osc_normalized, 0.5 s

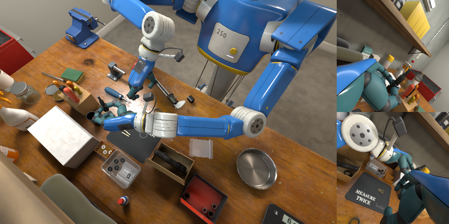R 545 -103 192, 1 4 -100, 99 -12 1, 29, tips 16 17 107, 16 78 108, 6 44 74. L 678 -158 217, -16 -96 -22, -99 17 0, 2, tips 17 -34 106, 19 -57 107, 7 -45 64. Base. Camera 738 168 688, -34 -28 -90, -63 78 0

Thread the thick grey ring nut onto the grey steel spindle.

[-0.185, 0.081, -0.643, -0.045, 0.009, -0.069, 0.39, 0.000, 0.000, 0.000, 0.000, 0.000, 0.000, 0.000, 0.000, 0.000, 0.000, 0.000, 0.000, 0.000, 0.000, 0.000, 1.00, 0.000, 0.000, 0.000, 0.000, 0.000, 0.000, 0.000, 0.000, 0.000, 0.000, 0.000, 0.000]
